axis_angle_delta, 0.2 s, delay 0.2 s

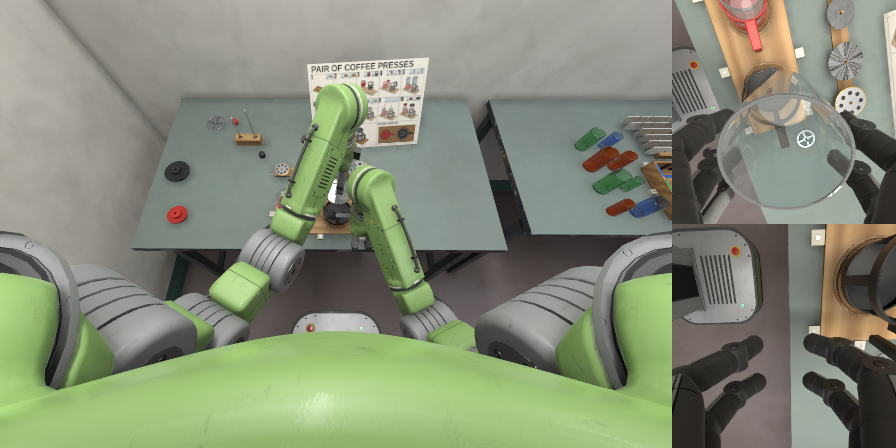R 366 -68 161, 0 0 -100, 100 -1 0, 32, tips 18 -24 146, 18 24 147, -18 24 147, -18 -24 146. L 507 -9 259, 13 1 -99, 95 -27 12, 80, tips 19 50 147, 18 -47 147, -18 -46 146, -18 48 147. Base. Head 0 66. Camera 91 0 855, 41 0 -91, 0 -100 0

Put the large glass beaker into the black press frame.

right position: 0.1 0.0 0.0; rotation: -0.93 -0.31 -0.21 0.1; thumb: 0.0 0.0 0.0; index: 0.0 0.0 0.0; middle: 0.0 0.1 0.0; ring: 0.0 -0.1 0.0
left position: -1.9 0.3 -1.6; rotation: 0.05 -1.00 0.02 0.9; gripper: 6.6; thumb: 0.0 -1.5 0.0; index: 0.0 2.7 -0.3; middle: 0.0 2.6 -0.3; ring: 0.0 -2.9 -0.3
base: 0.0 0.0 0.0
head: 0.0 -0.1
